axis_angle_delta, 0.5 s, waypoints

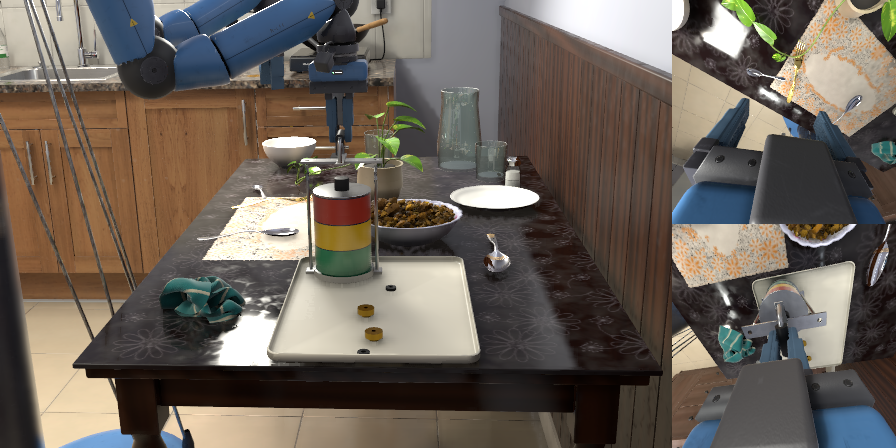R 492 -209 256, 1 0 -100, 92 -39 1, 15. L 515 343 281, 0 0 -100, 0 -100 0, 94. Base. Camera 45 -1526 525, 30 91 -29, 95 -32 -3

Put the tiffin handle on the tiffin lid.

right position: 0.0 -0.2 -1.1; rotation: -0.51 0.86 -0.09 0.1; gripper: 0.0
left position: 0.0 0.0 0.0
base: 0.0 0.0 0.0
